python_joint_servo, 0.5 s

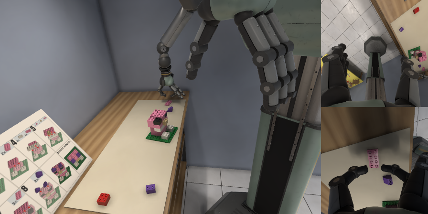R joints 87 125 -138 92 -40 0 -63, 15 -660 56, -1 0 -100, -49 87 0, 27, tips 0 -23 129, 23 101 131, 0 22 131, -23 102 130. L joints 132 19 -111 113 -69 34 -87, 440 50 453, 0 0 -100, 0 -100 0, 126, tips 0 76 145, 23 -74 147, 0 -74 147, -23 -74 147. Torso joints 882. Base. Camera 673 204 555, -50 -73 -46, -79 60 -11
right.servo_j([1.514, 2.182, -2.406, 1.608, -0.696, -0.008, -1.102])
right.gripper.move(0.027)
right.move_thumb(0.000, -0.023, 0.129)
right.move_index(0.023, 0.101, 0.131)
right.move_middle(0.000, 0.022, 0.131)
right.move_ring(-0.023, 0.102, 0.130)
left.servo_j([2.311, 0.333, -1.930, 1.977, -1.198, 0.602, -1.510])
left.gripper.move(0.126)
left.move_thumb(0.000, 0.076, 0.145)
left.move_index(0.023, -0.074, 0.147)
left.move_middle(0.000, -0.074, 0.147)
left.move_ring(-0.023, -0.074, 0.147)
torso.move(0.882)
base.move(0.000, 0.000, 0.000)

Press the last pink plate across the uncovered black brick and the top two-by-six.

right.servo_j([1.638, 2.161, -2.518, 1.533, -0.685, -0.020, -1.128])
right.move_index(0.023, 0.103, 0.128)
right.move_ring(-0.023, 0.103, 0.129)
left.servo_j([2.313, 0.333, -1.929, 1.976, -1.198, 0.604, -1.511])
torso.move(0.881)
